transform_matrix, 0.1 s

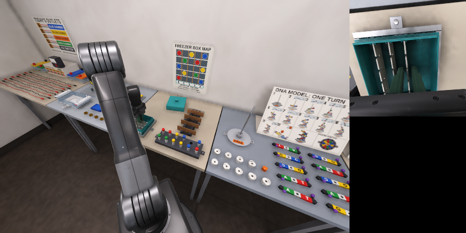R 580 -96 838, 0 0 -100, 65 -76 0, 15. Base. Camera -92 -36 1443, 67 -32 -67, -43 -90 0
matrix: 0.762 0.648 0.002 0.580 0.648 -0.762 -0.003 -0.096 -0.001 0.004 -1.000 0.838; gripper: 0.015
base: 0.000 0.000 0.000

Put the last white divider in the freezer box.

matrix: 0.762 0.648 0.004 0.580 0.648 -0.762 -0.004 -0.095 0.000 0.005 -1.000 0.840
